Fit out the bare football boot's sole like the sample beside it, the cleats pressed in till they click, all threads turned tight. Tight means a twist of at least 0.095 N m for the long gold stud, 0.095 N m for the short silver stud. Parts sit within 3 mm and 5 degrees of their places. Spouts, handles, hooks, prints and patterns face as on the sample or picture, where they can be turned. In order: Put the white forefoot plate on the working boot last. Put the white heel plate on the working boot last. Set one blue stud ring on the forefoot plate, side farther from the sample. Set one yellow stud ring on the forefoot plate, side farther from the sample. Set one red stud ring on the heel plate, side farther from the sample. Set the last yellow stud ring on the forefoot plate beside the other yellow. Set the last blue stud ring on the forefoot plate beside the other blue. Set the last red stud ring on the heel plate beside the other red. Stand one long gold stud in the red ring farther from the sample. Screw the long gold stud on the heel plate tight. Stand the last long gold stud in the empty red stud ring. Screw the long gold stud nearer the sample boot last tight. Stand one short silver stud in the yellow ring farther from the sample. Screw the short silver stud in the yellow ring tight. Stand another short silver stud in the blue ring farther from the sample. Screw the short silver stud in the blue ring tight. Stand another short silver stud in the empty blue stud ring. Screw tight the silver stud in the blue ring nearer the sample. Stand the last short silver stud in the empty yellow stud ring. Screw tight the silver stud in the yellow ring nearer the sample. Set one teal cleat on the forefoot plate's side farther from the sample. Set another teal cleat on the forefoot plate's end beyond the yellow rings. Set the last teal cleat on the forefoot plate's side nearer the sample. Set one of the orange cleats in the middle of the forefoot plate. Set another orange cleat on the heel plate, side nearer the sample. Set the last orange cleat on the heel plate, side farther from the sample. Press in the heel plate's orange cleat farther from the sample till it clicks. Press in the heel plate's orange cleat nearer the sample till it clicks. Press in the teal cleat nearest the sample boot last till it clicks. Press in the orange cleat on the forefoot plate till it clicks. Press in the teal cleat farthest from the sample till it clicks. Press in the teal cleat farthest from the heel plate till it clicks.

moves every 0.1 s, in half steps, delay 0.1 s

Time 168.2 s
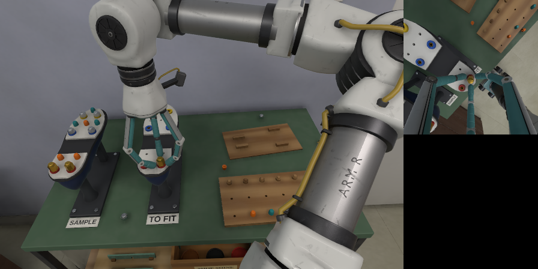C542 R471606339500600500517500401025t500481700i516509700m484510699e556543318

R498498498500504500500t500505500i495498500m504498500
R496498500500506500500
R496498500500508500500t500505500i496497500m504498500
R496498498500510500500t500505500i496497500m504497500
R498498498500510500500t500505500i495497500
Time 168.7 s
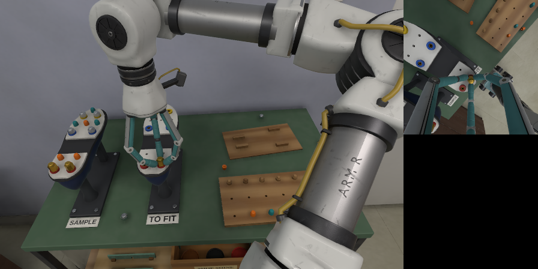C542 R470606339500600499514499401015t500487699i512507700m488508699e556543318

R498498498500512500500t500501500i498499499m500499500
R498498498500524500500t500508497i488494495m510494496
R498498498500538500500t500516493i479488490m520488491
R498498498500550500500t500522490i472484486m527483486
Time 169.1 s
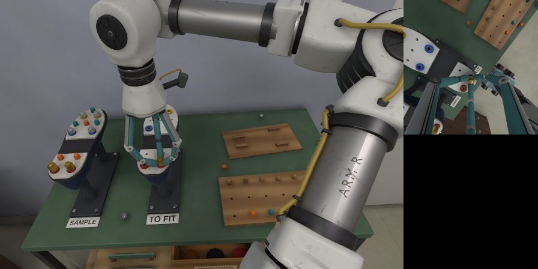C542 R470606340500600499504499400012t500489699i511506700m489507699e556542318

R498498498500556500500t500521491i471485486
R498498496500558498500m524482487
R498496496500556498500t500520492i470488486
R500496496500542498500i469490486m521480488
